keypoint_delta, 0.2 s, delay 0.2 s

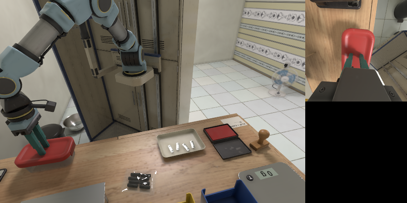R -389 398 353, 0 100 -1, -16 1 99, 21. Camera 474, -3 55 83, 100 6 0

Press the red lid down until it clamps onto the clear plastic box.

R501483501506500462494500541
